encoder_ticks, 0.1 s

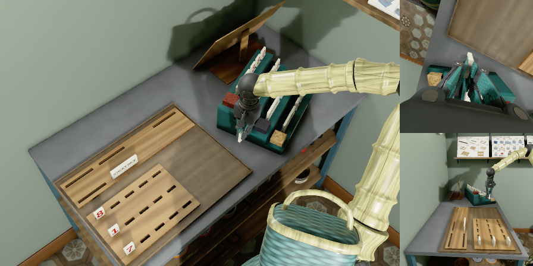R joints 158 41 20 117 -52 -61 106, 651 -314 145, 0 2 -100, 94 35 1, 8. Torso joints 499. Base. Camera -47 294 1337, 52 -31 -80, -52 -85 0
3842,2513,2272,3381,1460,1353,3249,8,499,0,0,2048

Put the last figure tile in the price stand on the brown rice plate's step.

3851,2549,2247,3338,1442,1315,3184,0,499,0,0,2048
